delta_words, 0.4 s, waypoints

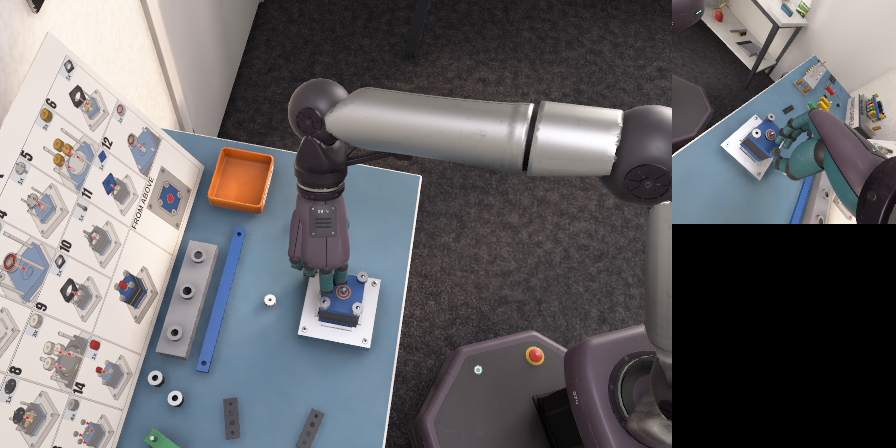R 37 803 309, 1 100 1, 4 1 -100, 16, tips 15 32 124, 24 63 126, 7 63 125, -10 40 60, -22 40 55. Base. Camera 925, 5 91 42, 100 -6 0

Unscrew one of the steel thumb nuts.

R up 1 cw 65 open 1t500499500i500500500m500500500r500500504l500500503 B500500500
